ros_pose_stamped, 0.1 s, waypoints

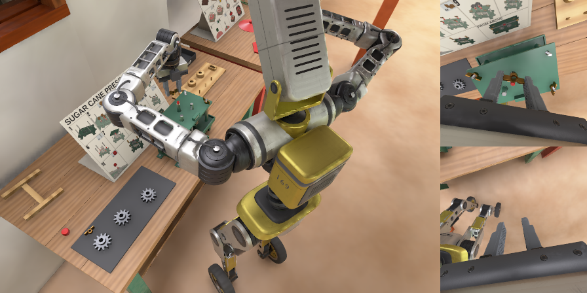R 331 -320 307, 0 0 -100, 43 -90 0, 30. L 491 115 259, -1 0 -100, -5 -100 0, 37. Base. Camera -267 455 975, 49 -38 -79, -56 -83 5
right_pose: {position: {x: 0.3309, y: -0.3200, z: 0.3075}, orientation: {x: 0.975, y: 0.223, z: 0.002, w: 0.002}}
right_gripper: {position: 0.0298}
left_pose: {position: {x: 0.4906, y: 0.1147, z: 0.2586}, orientation: {x: -1.000, y: 0.026, z: 0.003, w: 0.001}}
left_gripper: {position: 0.0367}
base: {forward: 0.0000, left: 0.0000, turn_left: 0.000}

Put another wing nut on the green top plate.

right_pose: {position: {x: 0.3316, y: -0.3194, z: 0.3071}, orientation: {x: 0.975, y: 0.220, z: 0.000, w: -0.002}}
left_pose: {position: {x: 0.5083, y: 0.0701, z: 0.2487}, orientation: {x: -1.000, y: 0.010, z: -0.002, w: -0.001}}
left_gripper: {position: 0.0268}
base: {forward: 0.0001, left: 0.0000, turn_left: 0.000}
